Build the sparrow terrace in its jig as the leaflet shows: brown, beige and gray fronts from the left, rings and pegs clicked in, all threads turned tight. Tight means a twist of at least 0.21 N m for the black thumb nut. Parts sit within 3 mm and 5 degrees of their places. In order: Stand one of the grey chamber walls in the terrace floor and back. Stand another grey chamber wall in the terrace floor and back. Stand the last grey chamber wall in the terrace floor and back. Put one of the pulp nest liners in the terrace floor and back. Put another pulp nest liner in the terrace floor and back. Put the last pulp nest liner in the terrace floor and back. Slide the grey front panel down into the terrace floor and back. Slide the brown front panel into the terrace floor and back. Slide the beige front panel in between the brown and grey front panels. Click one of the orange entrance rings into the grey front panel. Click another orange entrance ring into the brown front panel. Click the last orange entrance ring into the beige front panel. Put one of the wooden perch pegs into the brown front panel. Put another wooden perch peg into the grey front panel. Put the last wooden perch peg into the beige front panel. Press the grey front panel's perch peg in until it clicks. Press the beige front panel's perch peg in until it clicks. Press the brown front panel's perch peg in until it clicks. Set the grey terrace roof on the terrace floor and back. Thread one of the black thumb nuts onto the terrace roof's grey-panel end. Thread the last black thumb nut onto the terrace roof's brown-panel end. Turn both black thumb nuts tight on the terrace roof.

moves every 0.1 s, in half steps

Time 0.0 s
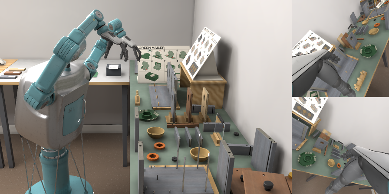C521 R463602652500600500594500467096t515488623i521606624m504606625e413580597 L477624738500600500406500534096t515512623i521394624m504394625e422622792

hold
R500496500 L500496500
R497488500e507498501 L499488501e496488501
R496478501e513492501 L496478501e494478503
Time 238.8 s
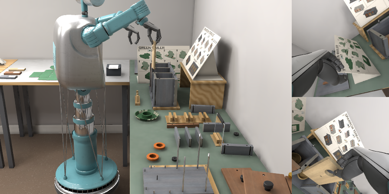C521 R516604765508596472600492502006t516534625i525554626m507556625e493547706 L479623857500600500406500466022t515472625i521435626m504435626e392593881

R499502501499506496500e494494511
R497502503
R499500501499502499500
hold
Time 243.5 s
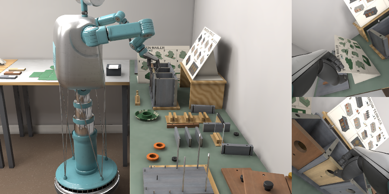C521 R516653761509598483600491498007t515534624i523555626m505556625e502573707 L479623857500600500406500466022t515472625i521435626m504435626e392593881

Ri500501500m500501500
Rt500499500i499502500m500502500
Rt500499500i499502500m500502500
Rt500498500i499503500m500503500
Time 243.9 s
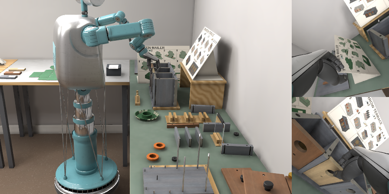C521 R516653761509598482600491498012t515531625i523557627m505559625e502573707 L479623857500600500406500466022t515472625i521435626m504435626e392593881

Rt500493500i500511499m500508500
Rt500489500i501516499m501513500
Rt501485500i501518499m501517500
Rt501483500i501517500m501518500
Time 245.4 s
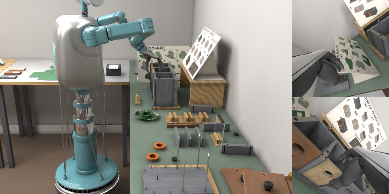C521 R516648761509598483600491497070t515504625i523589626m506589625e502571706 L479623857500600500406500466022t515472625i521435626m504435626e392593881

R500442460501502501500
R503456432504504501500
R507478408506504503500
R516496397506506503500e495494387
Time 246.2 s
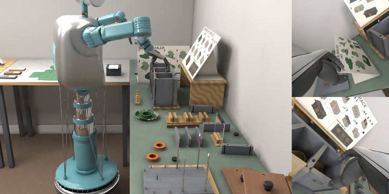C521 R524641727505599490599494491070t515504625i523589626m506589625e497564667 L479623857500600500406500466022t515472625i521435626m504435626e392593881

R558500408504506501500
R558502408504506501500
R558504411504504501500e453534419
R558514414504504501500
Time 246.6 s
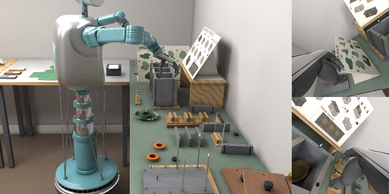C521 R537641706502600494599497487070t515504625i523589626m506589625e488572648 L479623857500600500406500466022t515472625i521435626m504435626e392593881

R561528417504504501500
R564542428504504501500
R562556438504504501500
R561564445
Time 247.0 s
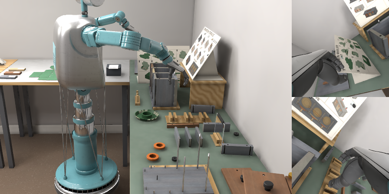C521 R550651692501600497599499485070t515504625i523589626m506589625e483578641 L479623857500600500406500466022t515472625i521435626m504435626e392593881

R561570448503502500500
R559572452503504500500
R559570455503504500500
R551560460503502500500
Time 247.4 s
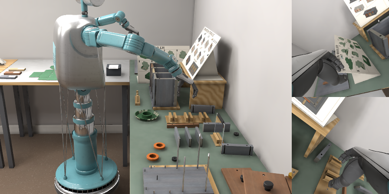C521 R563666681500600499598500483070t515504625i523589626m506589625e487583645 L479623857500600500406500466022t515472625i521435626m504435626e392593881

R540548469
R525530483
R511514494501502499500
R503502500
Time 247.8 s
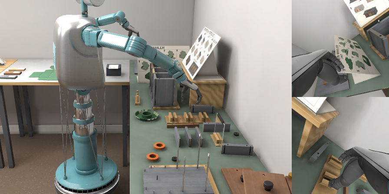C521 R567671678500600500598500482070t515504625i523589626m506589625e489587648 L479623857500600500406500466022t515472625i521435626m504435626e392593881

hold
hold
B499499499
B495494492
B487484480
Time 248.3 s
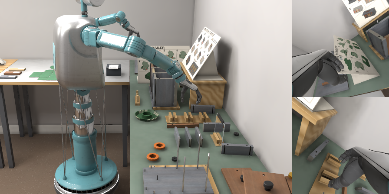C521 R566671674500600500598500480070t515504625i523589626m506589625e488587646 L480624854500600500405500468022t515472625i521435626m504435626e393593880

B477473467
B469464456
B464458449
B463456446
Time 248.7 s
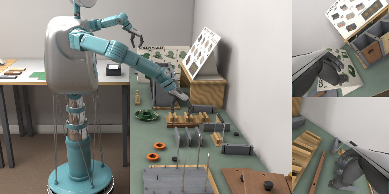C521 R546671630500600500594500466070t515504625i523589626m506589625e467587618 L486623821500600500402500481022t515472625i521435626m504435626e403593862

B464458447
B468462453
B474470462
B483480475
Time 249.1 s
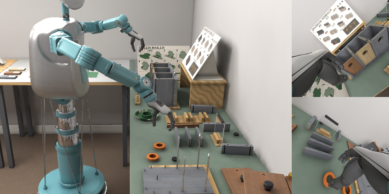C521 R523671594500600500589500455070t515504625i523589626m506589625e439587588 L487623791500600501400500493022t515472625i521435626m504435626e411593839

B492491488
hold
hold
hold
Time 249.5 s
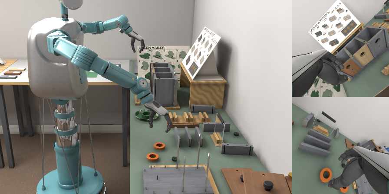C521 R519671590500600500588500453070t515504625i523589626m506589625e435587585 L488623787500600500400500496022t515472625i521435626m504435626e412593836

hold
hold
hold
hold
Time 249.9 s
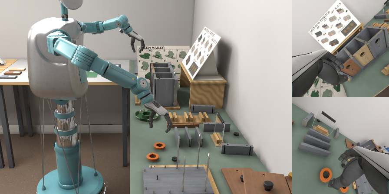C521 R519671590500600500588500453070t515504625i523589626m506589625e435587585 L487623787500600500400500496022t515472625i521435626m504435626e412593836

R500512500
R501522501
R501526501500498500500
R503522500
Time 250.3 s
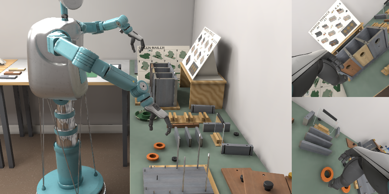C521 R519675590500600500589500454070t515504625i523589626m506589625e436589586 L487623787500600500400500496022t515472625i521435626m504435626e412593836

R503512500
hold
hold
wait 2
R499524499
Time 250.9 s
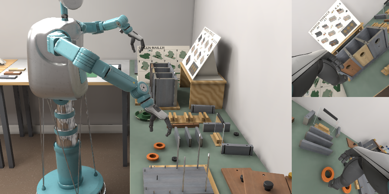C521 R519676590500600500589500454070t515504625i523589626m506589625e437589586 L487623787500600500400500496022t515472625i521435626m504435626e412593836

R500548497
R501564496
R503564497
R500556500
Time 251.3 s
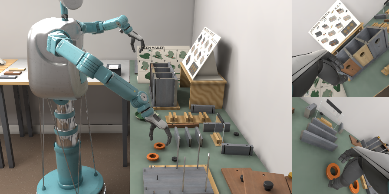C521 R519688589500600500589500454070t515504625i523589626m506589625e440596590 L487623787500600500400500496022t515472625i521435626m504435626e412593836

R500542500
R500522500e508510511
hold
R500500500
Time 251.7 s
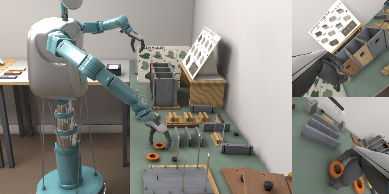C521 R519693589500600500589500454070t515504625i523589626m506589625e442599592 L487623787500600500400500496022t515472625i521435626m504435626e412593836

hold
R500500500
hold
hold
R503498500
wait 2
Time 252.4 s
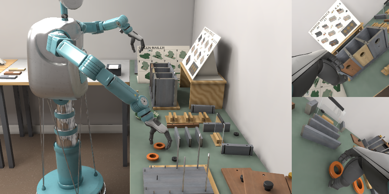C521 R520693589500600500589500454070t515504625i523589626m506589625e442599592 L487623787500600500400500496022t515472625i521435626m504435626e412593836

hold
Rt500503500i500496500m500495500
hold
Ri500496500m500495500
Rt500503500i500496500m500495500
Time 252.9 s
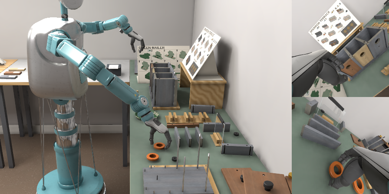C521 R520693589500600500589500454063t515507625i523585626m506584626e442599592 L487623787500600500400500496022t515472625i521435626m504435626e412593836

Ri500496500m500495500
Rt500503500i500496500m500495500
Rt500503500i500495500m500495500
Rt500503500i500495500m500495500
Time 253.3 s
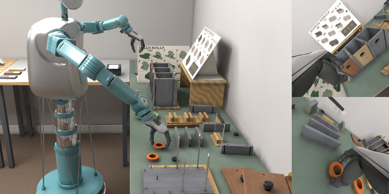C521 R520693589500600500589500454054t515510625i523580626m506578626e442599592 L487623787500600500400500496022t515472625i521435626m504435626e412593836

Rt500503500i500495500m500495500
Rt500499500i500495500m500499500
Ri500495500
Ri500499500m500499500
Rt500512499i500496499m500494498
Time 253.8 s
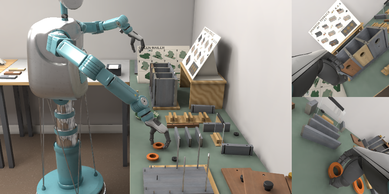C521 R520693589500600500589500454052t515508625i524575626m506576626e442599592 L487623787500600500400500496022t515472625i521435626m504435626e412593836

Rt501524497i499491498m500489497
Rt502531494i499487497m500486495
hold
R500484500t502531494i499484497m499483495
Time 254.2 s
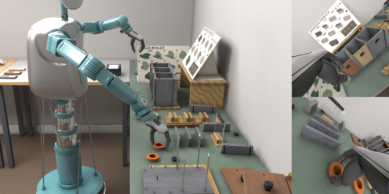C521 R520693589500600500589500454047t516512624i524574625m507575625e442599592 L487623787500600500400500496022t515472625i521435626m504435626e412593836

R500456500t502530494
R499426501
R497404506499498499500
R490408527490490499500e475448472
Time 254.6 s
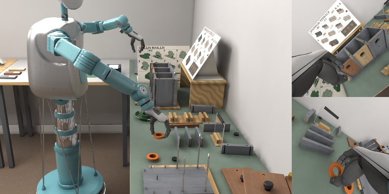C521 R519677590501600499589498455047t516512625i524573625m506574625e437592587 L487623787500600500400500496022t515472625i521435626m504435626e412593836

R477432562477476494500e480462480
R470458592466466491500e487482490
R466474605462462487500e501496501
R463486610459458487500e514510511
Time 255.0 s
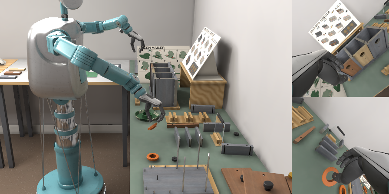C521 R513668608512596476597483480014t517533621i523562623m505562622e435587585 L487623787500600500400500496022t515472625i521435626m504435626e412593836

R462490612459458487500t501523493i498487497m500487497e521522518
R463490610459458487500i499491498m500491499e532522530
R470492589467466490500t498488506i501505503m501505505e534514531
R483496545t498487507i502505504m501504505
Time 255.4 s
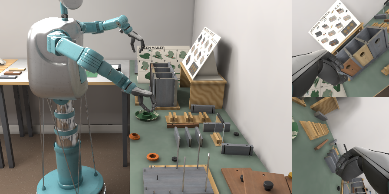C521 R507666628528586457596474512004t516539621i523558624m506557623e441590590 L487623787500600500400500496022t515472625i521435626m504435626e412593836

Rt498491506i501503503m501502504
R501500499500500500500t499501502i501497501
Rt500506500i500494500m500495500
Rt500507500i500494500m500495500
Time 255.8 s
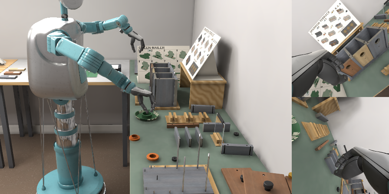C521 R507665628528586457596474512004t515537625i524556626m507555625e441590590 L487623787500600500400500496022t515472625i521435626m504435626e412593836

R500500500t500503500i500497500m500499500
R492502492507506501500t500493500i500508500m500509500
R482506482517516506500t500486500i500515500m500516500
R470512470527526510500t500482500i500518500m500519500
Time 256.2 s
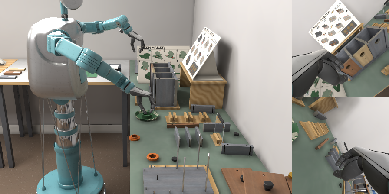C521 R504666625523590462597476503020t515530625i524564626m507565625e439590588 L487623787500600500400500496022t515472625i521435626m504435626e412593836

R460516463534534511500t500481500i500519500m500519500
R456518456537538511500t500481500i500518500m500518500
R455518455538540513500t500483500i500516500m500516500
R455518455538538513500
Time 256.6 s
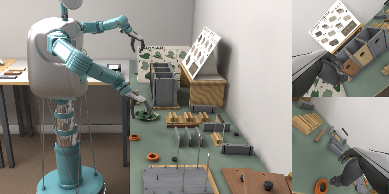C521 R494670617507598483595488471063t515508625i524586626m507586625e430591582 L487623787500600500400500496022t515472625i521435626m504435626e412593836

R455520458537538511500
R468528467528528509500
R483538483516516504500
R494534494506506503500e506504503
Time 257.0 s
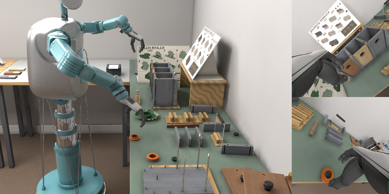C521 R488677612500600500589500454069t515504625i524589626m507589625e422591577 L487623787500600500400500496022t515472625i521435626m504435626e412593836

R499516499
hold
hold
hold
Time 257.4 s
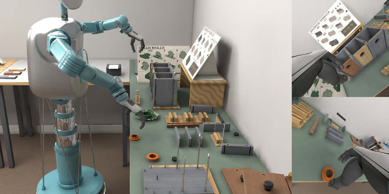C521 R488678612500600500589500454070t515504625i524589626m507589625e423591578 L487623787500600500400500496022t515472625i521435626m504435626e412593836

R501524499
R501548496
R501564496
R500564497
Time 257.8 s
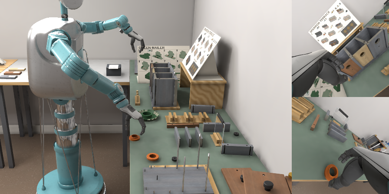C521 R488688611500600500589500454070t515504625i524589626m507589625e426595580 L487623787500600500400500496022t515472625i521435626m504435626e412593836

R500556500
R500542500e516518513
R500522500e511506509
hold
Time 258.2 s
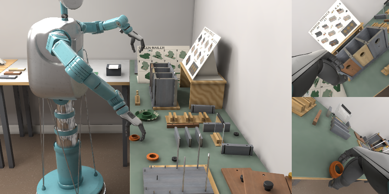C521 R488695611500600500589500454069t515504625i524589626m507589625e429599582 L487623787500600500400500496022t515472625i521435626m504435626e412593836

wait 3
Rm500497500
Rt500502499i500497499m500495500
hold
Rt500503500i500496500m500495500
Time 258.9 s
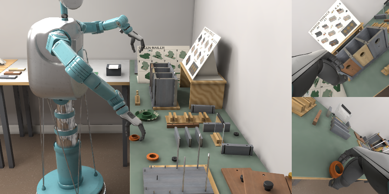C521 R488695611500600500589500454065t515506624i524586625m507586625e429599582 L487623787500600500400500496022t515472625i521435626m504435626e412593836

Rt500505500i500494500m500495500
Rt500506500m500495500
Ri500495500m500495500
Rt500504500i500495500m500495500
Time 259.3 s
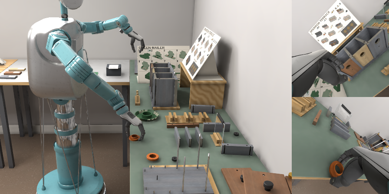C521 R488695611500600500589500454054t515511624i524580625m507581625e429599582 L487623787500600500400500496022t515472625i521435626m504435626e412593836

Rt500504500i500495500m500495500
Rt500499500i500495500m500495500
Rt500504500i500499500m500499500
R500502500t501511499i499497499m500497499
Rt501518498i499495499m500495498
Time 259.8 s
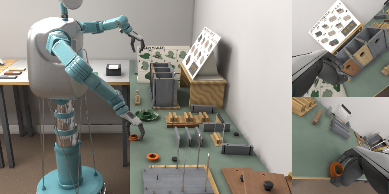C521 R488695611500600500589500454050t515513624i524578625m507578625e429599582 L487623787500600500400500496022t515472625i521435626m504435626e412593836

Rt501517498i499493499m500494498
R500498500t501517498i499491499m500492499
R500484500
R500468500
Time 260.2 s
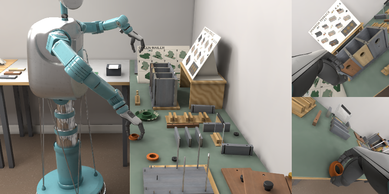C521 R488693612500600500589500454049t515514624i524577625m507577625e429598582 L487623787500600500400500496022t515472625i521435626m504435626e412593836

R501460499
R500460500
R500460500
R500464500
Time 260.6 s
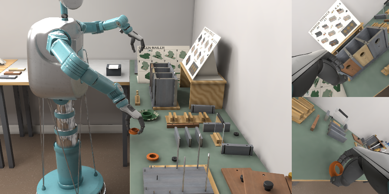C521 R488686611500600500589500454049t515514624i524577625m507577625e425594579 L487623787500600500400500496022t515472625i521435626m504435626e412593836

R500478500
R500492500
hold
hold
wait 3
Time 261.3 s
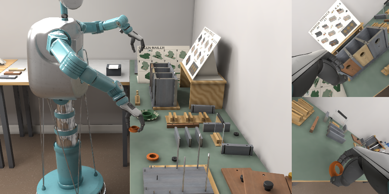C521 R488683611500600500589500454049t515514624i524577625m507577625e424593579 L487623787500600500400500496022t515472625i521435626m504435626e412593836

R499502499
hold
hold
hold
R500472500
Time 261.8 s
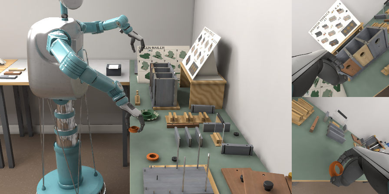C521 R488683611500600500589500454049t515514624i524577625m507577625e424593579 L487623787500600500400500496022t515472625i521435626m504435626e412593836

R500444506500498500500
R500426528503494500500
R499422555507490501500e500470497
R497424574508486503500e510470501
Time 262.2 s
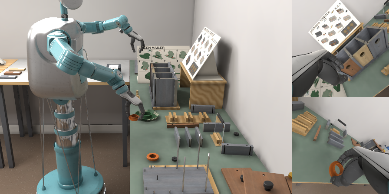C521 R488669617500600502590501457049t515514624i524577625m507577625e422589577 L487623787500600500400500496022t515472625i521435626m504435626e412593836

R498428581508484503500
R498432583508484503500
R498432586508486503500
R498432586508484503500
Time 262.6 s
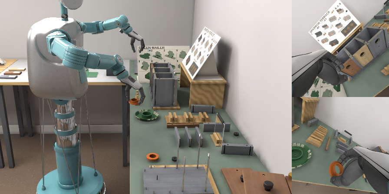C521 R487652637497600509595505469049t515514624i524577625m507577625e427584579 L487623787500600500400500496022t515472625i521435626m504435626e412593836

R498432586508484503500
R497432585508484503500
R497432585508484503500e542466531
R498432583510484504500e542460537
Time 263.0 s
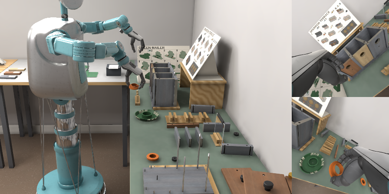C521 R487638655494599514598509481049t515514624i524577625m507577625e435579585 L487623787500600500400500496022t515472625i521435626m504435626e412593836

R500432585511484503500
R500434585510484501500
R497434585508484503500
R497432585508486503500
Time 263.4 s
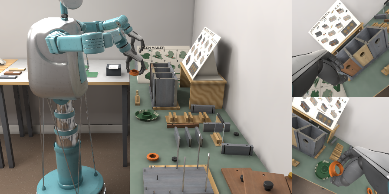C521 R486626671490598519599511492049t515514624i524577625m507577625e444571593 L487623787500600500400500496022t515472625i521435626m504435626e412592836

R498432586510486501500e534460551
R500432585510484501500
R498432583510484504500
R498432583510484504500
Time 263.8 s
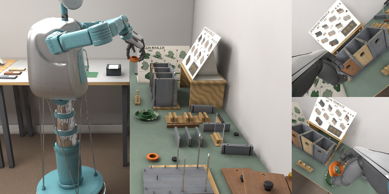C521 R486609691485596525599514505049t515514624i524577625m507577625e451564605 L487623787500600500400500496022t515472625i521435626m504435626e412593836

R498436581510484501500
R497448565508488500500
R499462547506492500500
R501480524
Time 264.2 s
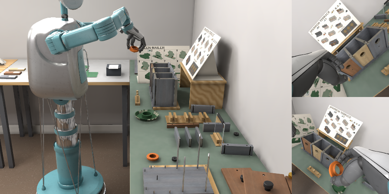C521 R485599704483594528598514514049t515514624i524577625m507577625e455559614 L487623787500600500400500496022t515472625i521435626m504435626e412593836

hold
R500500500
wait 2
Lt500501500i501498500m500499500
Lt500509502i501488502m500493501
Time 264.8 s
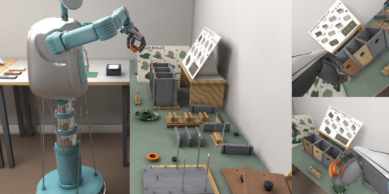C521 R485599704483594528598514514049t515514624i524577625m507577625e455559615 L487623787500600500400500496023t515472625i521433626m504434626e412593836

Lt500524502i502477502m501480502
Lt500534499i502467499m502468501
Lt501531497i502474498m502467499
Li501482496
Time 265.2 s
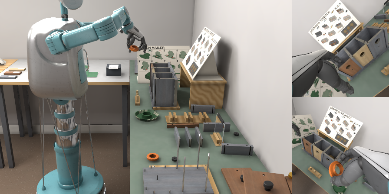C521 R485599704483594528598514514049t515514624i524577625m507577625e455559615 L487623787500600500400500496092t515507625i523399626m506400627e412593836

Lt500509498m501489498
Lt500503499i500496499
hold
L500500494494498506500t500495501i500510501m500505499
